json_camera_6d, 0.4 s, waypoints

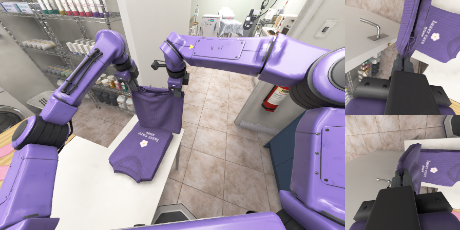R 25 -100 529, 8 45 89, -23 88 -42, 9. L -183 -137 564, 8 45 89, -22 88 -43, 9. Base. Camera 1524, 0 -68 -73
{"right": {"position": [0.025, -0.100, 0.529], "rotation": [0.971, 0.166, -0.174, -0.226, 0.879, -0.421], "gripper": 0.009}, "left": {"position": [-0.183, -0.137, 0.564], "rotation": [0.971, 0.166, -0.169, -0.224, 0.876, -0.428], "gripper": 0.009}, "base": [0.000, 0.000, 0.000]}

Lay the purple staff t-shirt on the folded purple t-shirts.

{"right": {"position": [-0.019, -0.117, 0.576], "rotation": [0.926, 0.273, -0.259, -0.335, 0.913, -0.234], "gripper": 0.005}, "left": {"position": [-0.218, -0.176, 0.631], "rotation": [0.929, 0.272, -0.249, -0.331, 0.913, -0.238], "gripper": 0.006}, "base": [0.000, 0.000, 0.000]}
